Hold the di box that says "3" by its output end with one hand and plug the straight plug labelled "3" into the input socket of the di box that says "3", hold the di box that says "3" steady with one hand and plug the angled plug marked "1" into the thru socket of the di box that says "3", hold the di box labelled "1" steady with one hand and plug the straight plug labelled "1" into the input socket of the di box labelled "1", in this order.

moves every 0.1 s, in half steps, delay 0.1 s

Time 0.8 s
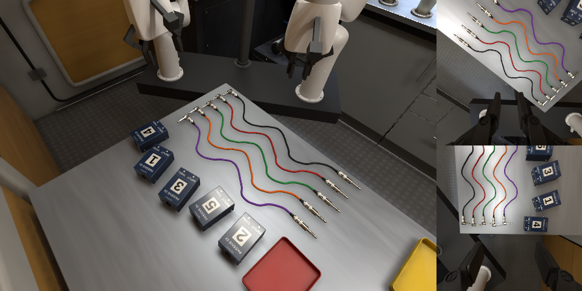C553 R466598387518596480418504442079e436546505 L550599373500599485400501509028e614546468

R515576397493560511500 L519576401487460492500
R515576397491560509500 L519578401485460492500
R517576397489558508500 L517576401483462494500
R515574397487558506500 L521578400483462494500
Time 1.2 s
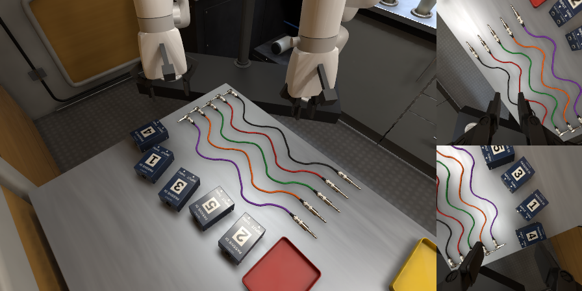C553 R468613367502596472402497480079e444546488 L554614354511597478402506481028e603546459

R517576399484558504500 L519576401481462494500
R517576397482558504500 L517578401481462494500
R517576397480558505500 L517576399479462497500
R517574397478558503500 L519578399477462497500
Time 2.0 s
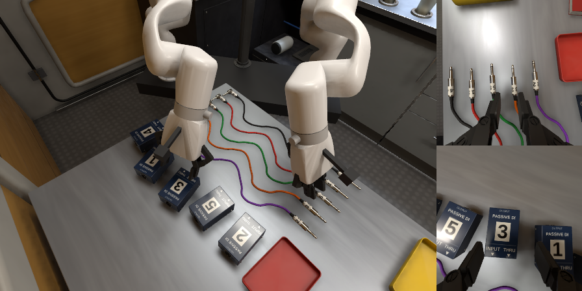C553 R474641330475588460414499551079e461564454 L561643318529589466422501437028e578557434

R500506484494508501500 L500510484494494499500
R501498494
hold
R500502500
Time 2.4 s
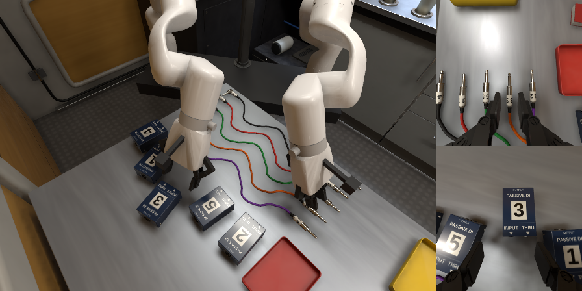C553 R475642328473587458416500554079e463566452 L561644316531588464424500435028e577558432

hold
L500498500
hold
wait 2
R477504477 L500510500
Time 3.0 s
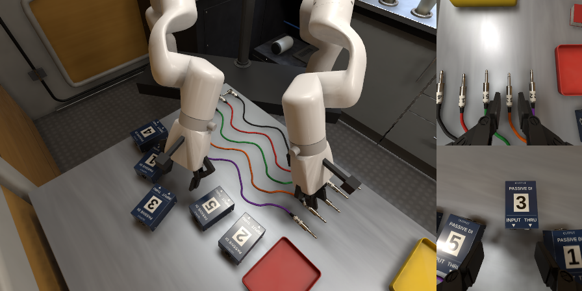C553 R475642328473587458416500554079e463566452 L561644316531588464424500435028e577558432

R452508454 L500520500
R427514437 L500530502
R429514435 L498530502
R437516436 L498528500
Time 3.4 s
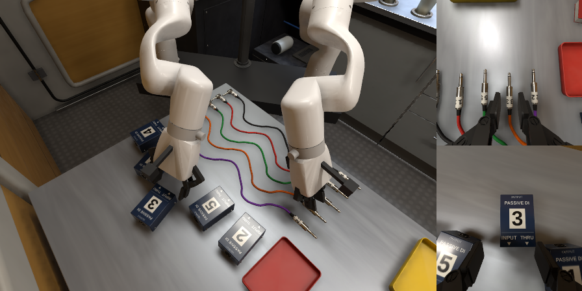C553 R465644319473587459416499554079e460572445 L561648316531588464424500435028e576559431

R439526439 L498530502
R453540452498498500500 L500528502
R473546465 L498522500
R491536481 L500516500500498500500
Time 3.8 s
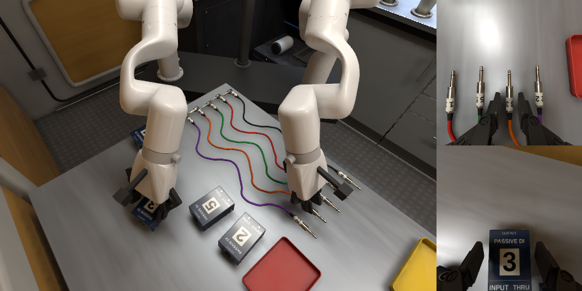C553 R455648309473587459416499554079e457580438 L561653316531588464424500435028e575560430

R497518490 L500508500
R499502496
R498502498
hold
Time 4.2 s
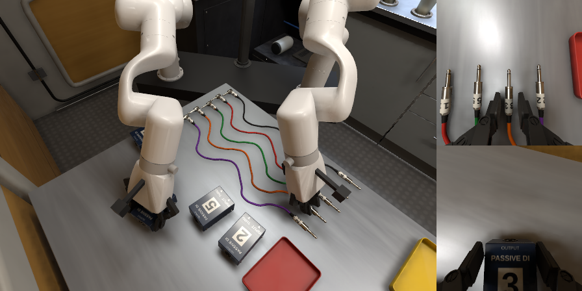C553 R454653306473587458415500553079e456584435 L561654316531588464424500435028e574561430

R500502500500500500471 L500504500500500500490
L500504500500500500490
L500506500500500500475
hold
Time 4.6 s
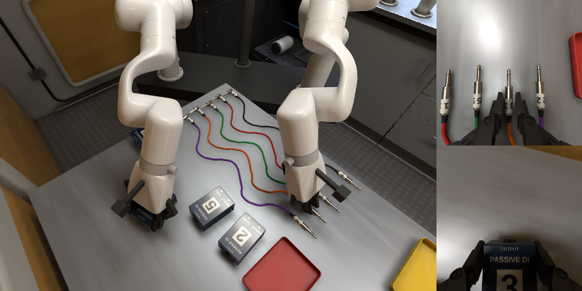C553 R454653306473587458415500553065e456584435 L561654316531588464424500435018e574561430

hold
hold
hold
hold
R509500509 L498470500504508501500
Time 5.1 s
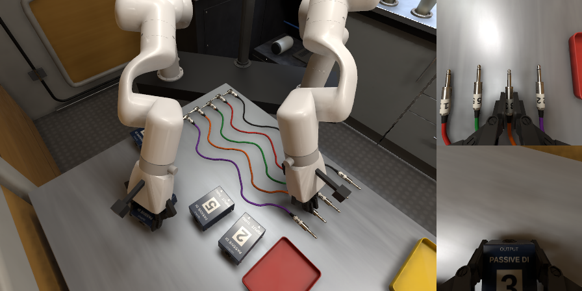C553 R454653306473587458415500553064e456584435 L561654316531588464424500435012e574561430

R516498516 L496438501508518501500
R526498525 L491420495514544502500
R526498525 L485438494523570503500
R522498525 L483458496525586503500
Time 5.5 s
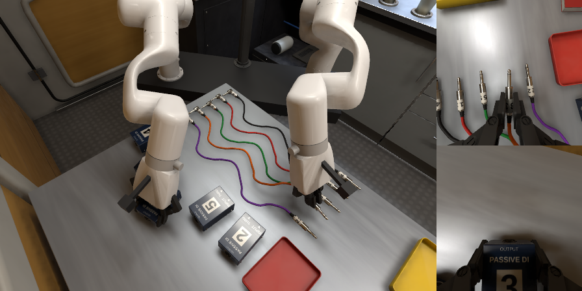C553 R457653310473586458415500553064e458580438 L559643316521592466409505458012e581557432

R524498525 L479452493519592506500
R526498525 L479452493513592506500
R526498525 L481456494509592507500
R524498525 L479454495503594510500
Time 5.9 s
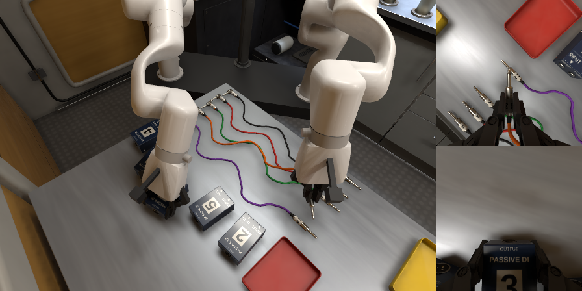C553 R462653315473586458415500553064e460576442 L555634315498595470402504520012e588555432

R524498525 L475454497497594510500
R526498525 L468460504494588513500
R526498525 L456464518490582515500
R524498525 L439472538488570520500
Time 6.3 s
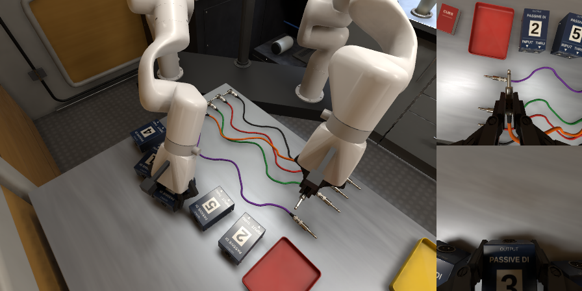C553 R467653320473586458415500553064e462573445 L549626315473593475431499572012e593554432

R524498525 L421482557487560522500
R521498521 L407492573487548524500
R519498520 L403498577491536525500
R514498512 L408510579501514526500
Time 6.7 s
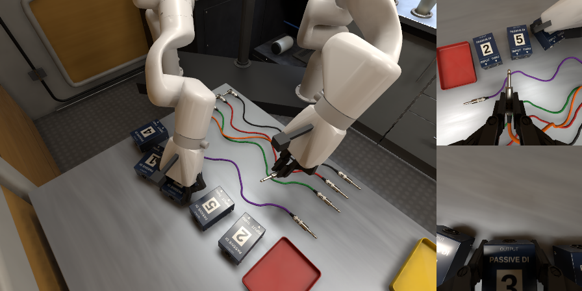C553 R471653324473586458415500553064e463571447 L534623327454586480458498591012e595551436

R507498507 L411524576514492526500
L416540578527468525500
L421550575539452523500
R500498500 L423556575547442522500
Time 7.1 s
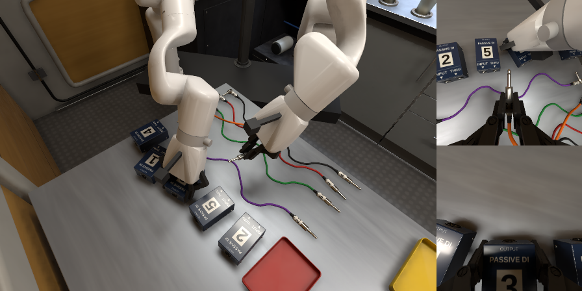C553 R472653325473586458415500553064e464570448 L517629342441579485451480585012e594549442

L425558571549440522500
L435564557541452517500
L448566537530466512500
L462566515517482506500
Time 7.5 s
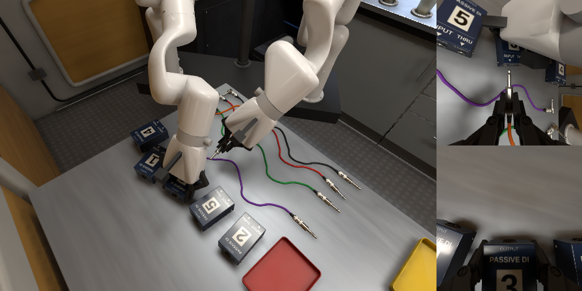C553 R472653325473586458415500553064e464570448 L503641354436575485430451552012e590550442

L471560506506492503500
L483538496
L494520499
L496504499
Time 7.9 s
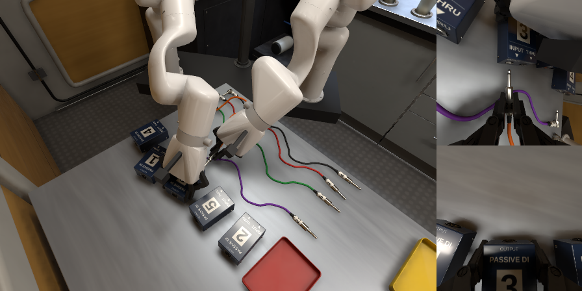C553 R472653325473587458415500553064e464570448 L498651355435575486429446545012e586553435

hold
hold
hold
hold
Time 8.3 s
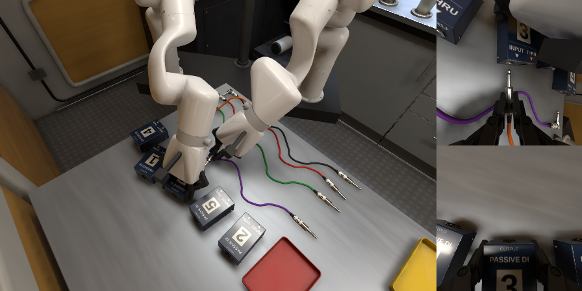C553 R472653325473586458415500553064e464570448 L497651355435575486429447545012e586554435

hold
hold
R502496500
hold
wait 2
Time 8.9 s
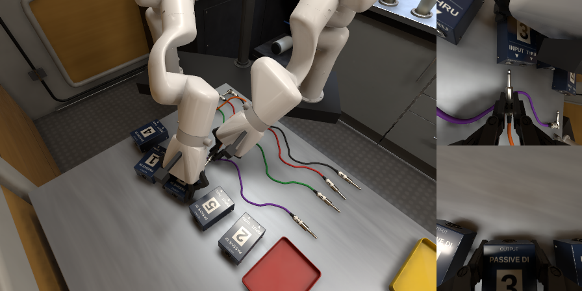C553 R472653325473586458415500553064e464570448 L497651355435575486429447545012e586554435

L497500496
L493500493
L490500487
R500498502 L490500485
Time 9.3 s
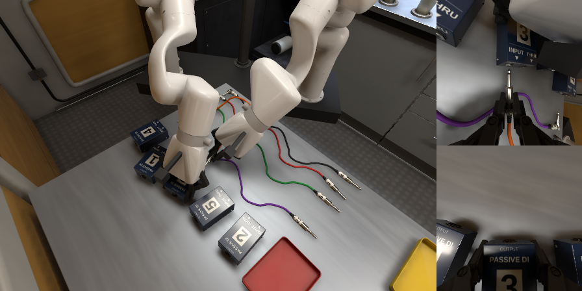C553 R472653325473586458415500553064e464570448 L497651354435575486428447545012e586554434

R503498504 L489498481498500500500
R507500505502500498500 L487500480
R515500508 L485496476
R523500509504500497500 L484494472496500503500
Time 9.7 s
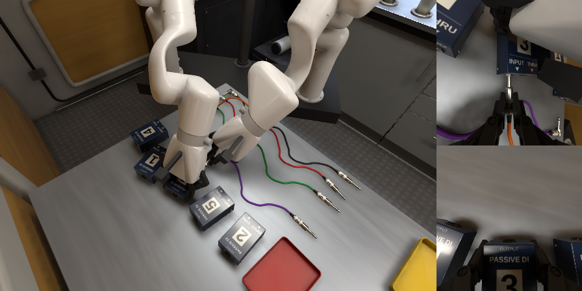C553 R472653325473586458416500554064e464570449 L494652351435575486429447546012e584556432

R532502514 L486492470
L486492470
L484490470
L486490472
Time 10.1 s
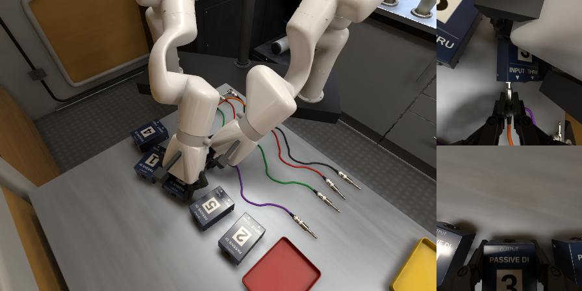C553 R472653325472586458416500555064e464570449 L493652347435575486429447546012e583557429

L487490478
R526504511 L490492485
R515502506502496498500 L496494497498496502500
R502500500500496500500 L501498506500496500500
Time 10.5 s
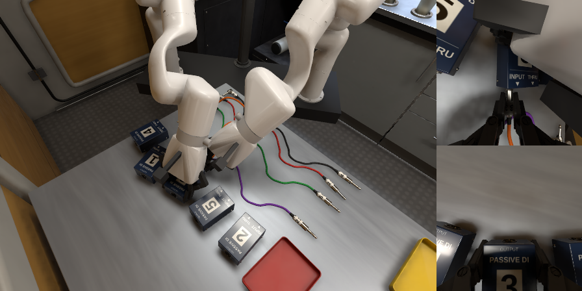C553 R472653325472586458416500555064e464570448 L492652346435575486429447546012e582558428

R496500499 L499498508
R492500499
hold
hold
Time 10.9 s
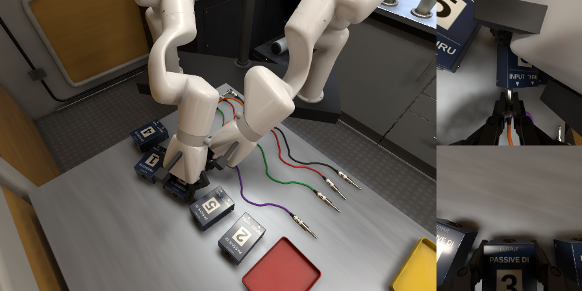C553 R472653325473587458415500553064e464570449 L492652346436575485428447545012e582558429

hold
R496498501 L501498504
R498500502500502500512 L501498504500502500510
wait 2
L502500500
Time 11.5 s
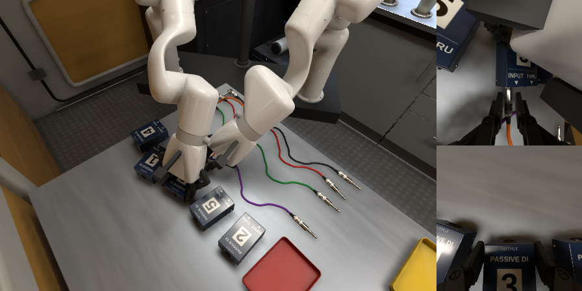C553 R472653325473587458416500554076e464569449 L492651347435575486428447546022e582558429

R503496504 L504494499
R510468517 L516472502
R517440536500498500500 L534448499
R513434565504488499500 L553440473497500492500
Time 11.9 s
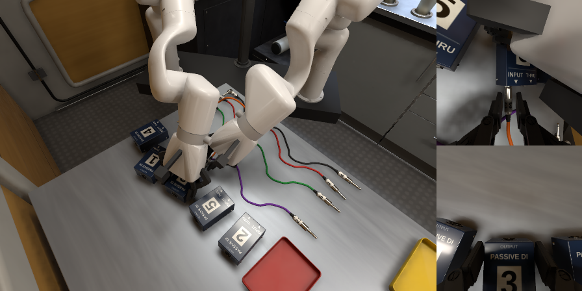C553 R473649328473587458416500554076e463566452 L494648347435575486428447546022e585555432

R496454591510478501500 L565456445496500484500
R479474612514470502500 L569472424495502478500
R478480622514464502500 L557478426493502477500
R486490625516462500500 L527486446493502479500
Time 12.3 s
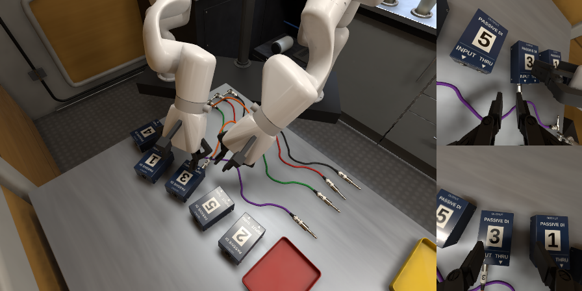C553 R472640346479589459408497539076e454553469 L506639336444581483424457548022e586555432

R492498618516462500500 L498496470495502480500
R514502607514458500500 L474498487496502482500
R529504599514456500460 L463500495494500485540
R540508591512458498460 L456502502494500487540
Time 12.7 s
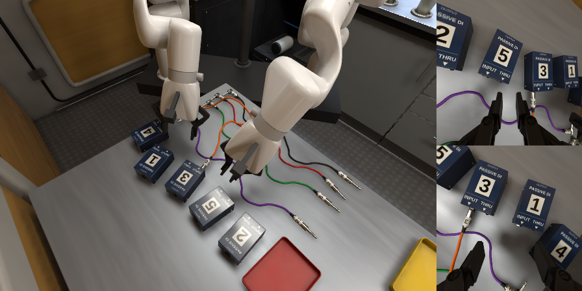C553 R472639369490592463401494512076e445547486 L505638331455587481419469550022e582557430

R548506586510458499460 L452504506496502486540
R552510586510456499460 L456502504496502484540
R554508584508456497500 L454502504496500484524
R552508584508456497500 L454504504496500484500
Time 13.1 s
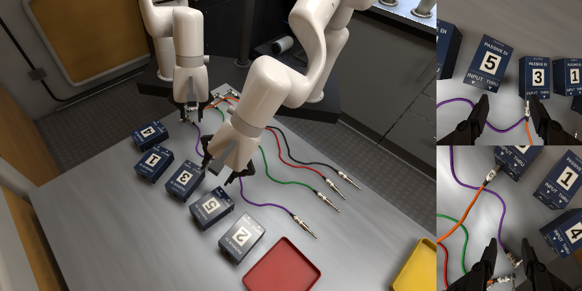C553 R482640386501594467402494481027e440545497 L496639331463591479417478552079e576560429

R554508584506456497500 L454504504496502486500
R552506584503456496500 L456502504496502486500
R550508584501456496500 L454502506496502486500
R549506582501458494500 L454502506496500484500
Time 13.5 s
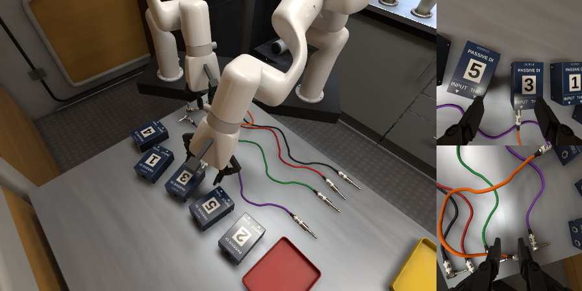C553 R492642403512595472412497453027e434546505 L487639332472593477416488553079e569565427

R551508582501458494500e457508526 L456504504496500484500
R546506575499460494500e458508518 L460502503496500486500
R541504565497466496500 L464502503496502488500
R526502543499478496500 L478502501
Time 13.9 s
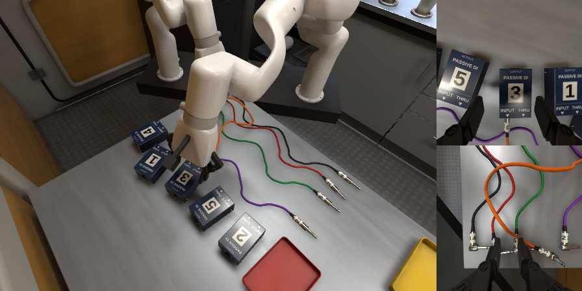C553 R501643419523594476429499430027e427548510 L479640333481595475415497553079e562571426

R513502522500488498500 L488500500
hold
hold
L500500500500500500500
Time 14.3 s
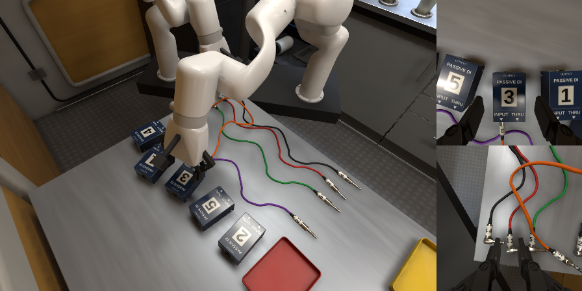C553 R504643423526594477435500424027e425548511 L477640333483595474416500554079e560573425

L500500500
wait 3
R500502500 L500502500
hold
hold
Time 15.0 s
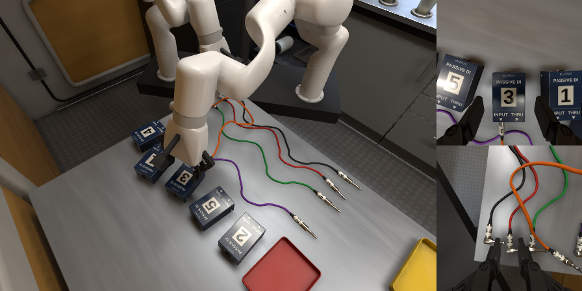C553 R504643423526594477434500424027e425548510 L476640333483595474416500554079e560573425

hold
hold
R505524493500502500500 L492524489
R509548489 L485548476
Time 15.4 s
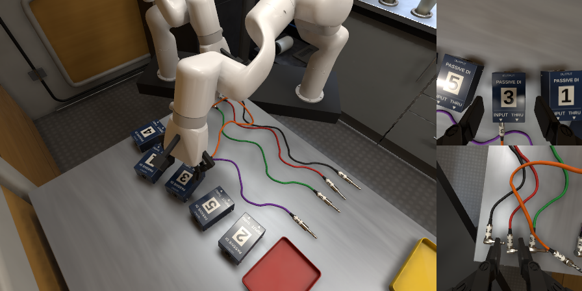C553 R504644423526594477434500425027e426548509 L476641332483595474416500554079e560574425

R507562491502502500500 L482568468
R503550496 L484560468
R502532500 L483534480
R498516500 L493522491
